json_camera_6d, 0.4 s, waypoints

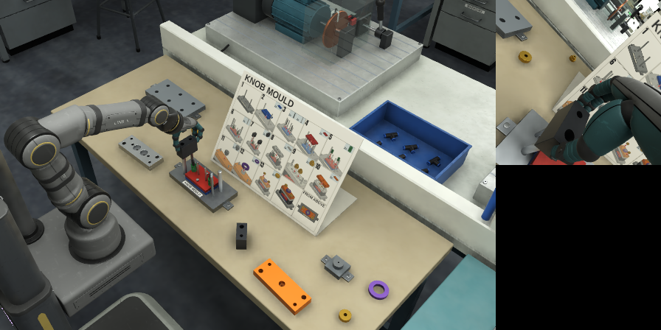R -173 -64 1488, -3 69 72, 71 -50 50, 50, tips 13 6 105, 17 69 105, 3 69 105. Base. Camera 1151, 0 -70 -71
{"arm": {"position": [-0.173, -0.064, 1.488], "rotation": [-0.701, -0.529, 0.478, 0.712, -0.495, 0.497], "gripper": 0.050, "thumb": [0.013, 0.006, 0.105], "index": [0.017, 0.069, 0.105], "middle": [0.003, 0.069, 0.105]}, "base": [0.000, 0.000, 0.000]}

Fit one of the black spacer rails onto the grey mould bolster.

{"arm": {"position": [-0.173, -0.048, 1.505], "rotation": [-0.701, -0.529, 0.478, 0.712, -0.495, 0.497], "gripper": 0.035, "thumb": [0.015, 0.038, 0.099], "index": [0.018, 0.049, 0.101], "middle": [0.004, 0.057, 0.102]}, "base": [0.000, 0.000, 0.000]}
